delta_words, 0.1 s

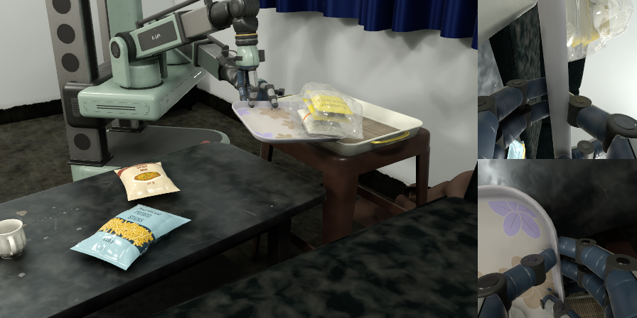R 25 409 1319, 5 99 -15, -31 16 94, 0, tips 0 -8 145, 12 6 146, -12 8 146. L 90 428 1330, 32 4 -95, 2 -100 -3, 1, tips 0 5 144, 12 -14 145, -12 -12 145. Camera 1020, -1 40 92, 100 2 0

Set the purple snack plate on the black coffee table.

R left 53 down 1 near 28 cw 4t500520490i500485493m500485493 L left 50 up 3 near 34 tipnear 1 cw 4 tipright 1 close 1t500480487i500520492m500515494
